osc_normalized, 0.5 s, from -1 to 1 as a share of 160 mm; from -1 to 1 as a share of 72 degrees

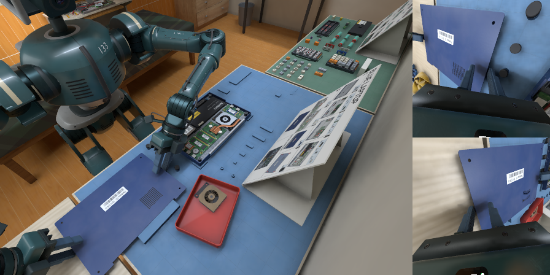R 445 -343 29, -1 57 -82, -2 82 57, 31. L 441 -48 28, 1 -58 -82, -2 82 -58, 30. Base. Camera 800 -222 594, -44 48 -76, 77 64 -3

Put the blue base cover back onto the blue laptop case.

[0.007, 0.028, 0.043, 0.000, 0.000, 0.000, 0.45, -0.003, -0.021, 0.051, 0.000, 0.000, 0.000, 0.46, 0.000, 0.000, 0.000]
